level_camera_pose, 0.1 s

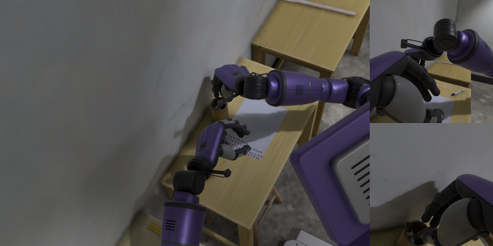R -55 1589 1107, -22 97 7, -30 -14 94, 13, tips 26 61 218, 41 100 219, 11 101 219, -18 71 108, -38 70 98. L 26 1490 820, 67 69 29, 13 27 -95, 34, tips 26 -52 218, 42 -112 219, 10 -112 219, -18 -70 115, -37 -68 104. Camera 2432, -12 85 52, 99 14 0
R486897527478597507470486594013t500500500i500500500m500500500r500500500l500500500 L506873455567569529513527405034t500500500i500500500m500500500r500500500l500500500

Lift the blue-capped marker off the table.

R486897527478597507470486594018i500505500m500503500r500500504l501498504 Li501499501l501500500
